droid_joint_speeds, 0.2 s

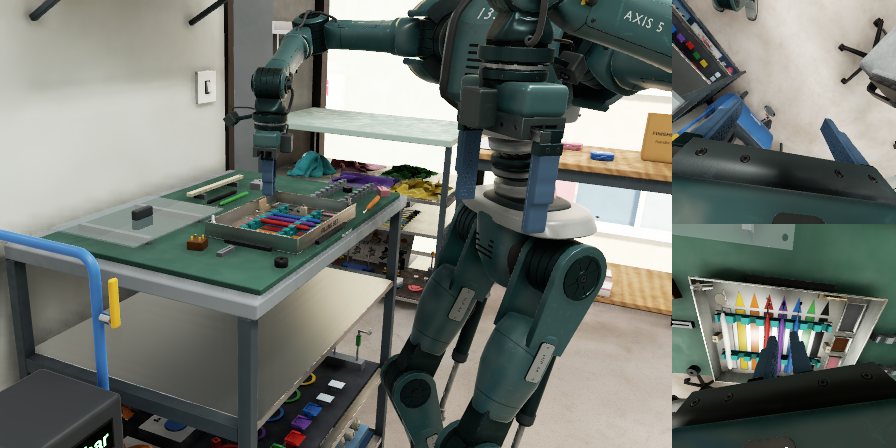R joints 92 51 -110 111 -96 72 85, 419 -220 930, 1 0 -100, -41 -91 0, 18. L joints 18 86 -3 105 90 -106 16, 360 479 1089, 0 0 -100, 0 100 0, 110. Torso joints 457. Base. Camera 725 993 1251, -34 -89 -30, -94 34 4

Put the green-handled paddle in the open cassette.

[0.04, 0.54, -0.02, -0.29, 0.12, -0.02, -2.54, 0.84, -0.01, 0.00, 0.00, -0.01, 0.00, 0.00, -0.01, 0.00, 0.000, 0.000, 0.000, 0.00]
